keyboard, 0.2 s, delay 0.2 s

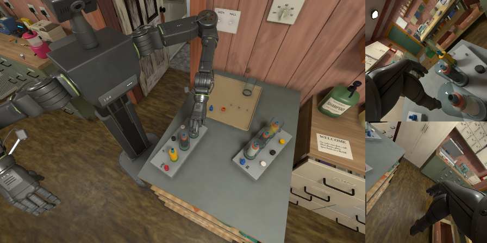R -402 477 111, 0 100 0, 75 0 -67, 81, tips 13 -10 103, 18 89 104, 3 90 105, -11 90 102, -24 88 86. L 38 620 412, 7 97 -23, 33 19 92, 69, tips 14 4 104, 20 -78 105, 5 -77 105, -8 -34 55, -18 -33 50. Base. Camera 1651, -3 81 58, 100 4 0

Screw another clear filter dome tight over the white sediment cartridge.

L> a16 f1 w4 x5 thumb -1 -3 0
